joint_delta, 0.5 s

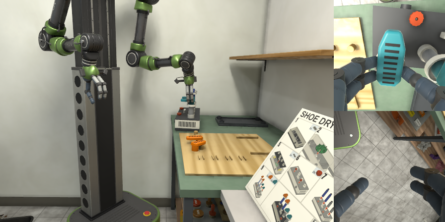R joints -1 -46 139 0 -111 1, 198 -220 239, 37 0 -93, 93 0 37, 60, tips 0 -39 145, 12 38 146, -12 38 146. L joints 8 -19 114 -39 -104 -71, 321 325 183, 9 4 -99, -52 85 -2, 29, tips 0 23 144, 12 -22 146, -12 -23 146. Torso joints 839. Base. Camera 1068 -803 396, -62 76 -21, 77 64 1

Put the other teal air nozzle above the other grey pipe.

R496502501501496504501t500500500i500500500m500500500 L501502482504511507485t500483494i500515496m500514496 T499
